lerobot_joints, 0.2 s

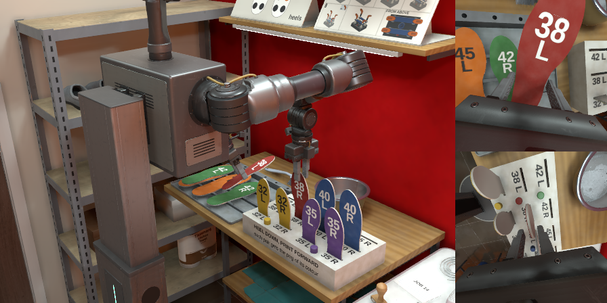R joints 97 15 -119 104 -62 0 -88, 482 -126 981, 0 0 -100, 100 -7 0, 26. L joints 73 42 -115 103 -28 -27 -64, 515 216 862, 35 -28 -89, -37 -92 15, 64. Torso joints 860. Base. Camera -682 -1155 1722, 59 71 -39, 76 -65 -4
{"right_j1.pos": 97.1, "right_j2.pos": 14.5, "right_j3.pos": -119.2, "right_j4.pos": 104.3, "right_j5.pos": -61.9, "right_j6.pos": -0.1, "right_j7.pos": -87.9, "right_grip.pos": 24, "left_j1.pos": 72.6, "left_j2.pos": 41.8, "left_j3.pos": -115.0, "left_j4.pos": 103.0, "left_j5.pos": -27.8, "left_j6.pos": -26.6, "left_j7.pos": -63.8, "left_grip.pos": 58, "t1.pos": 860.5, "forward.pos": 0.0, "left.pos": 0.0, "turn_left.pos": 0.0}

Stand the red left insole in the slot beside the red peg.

{"right_j1.pos": 99.9, "right_j2.pos": 14.7, "right_j3.pos": -117.2, "right_j4.pos": 105.3, "right_j5.pos": -63.6, "right_j6.pos": 3.2, "right_j7.pos": -86.0, "right_grip.pos": 29, "left_j1.pos": 70.4, "left_j2.pos": 45.7, "left_j3.pos": -114.9, "left_j4.pos": 106.5, "left_j5.pos": -16.8, "left_j6.pos": -27.0, "left_j7.pos": -76.0, "left_grip.pos": 50, "t1.pos": 860.5, "forward.pos": 0.0, "left.pos": 0.0, "turn_left.pos": 0.0}
